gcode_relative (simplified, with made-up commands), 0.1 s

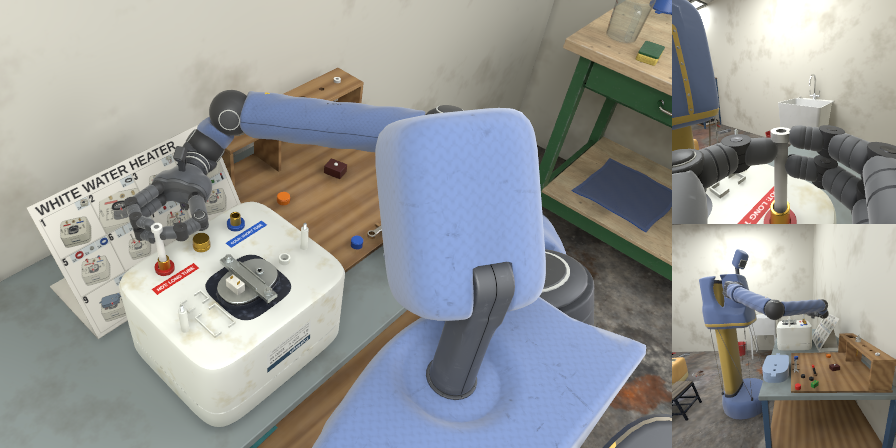R 680 -76 294, -56 83 0, 83 56 -5, 7, tips 0 -17 159, 15 13 159, -15 12 160. Base. Camera -63 298 1113, 47 -54 -70, -71 -70 7

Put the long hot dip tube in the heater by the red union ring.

G91 G1 X-0.8 Y-0.3 Z-8.3 A0.0 B0.0 C0.0 S0.0
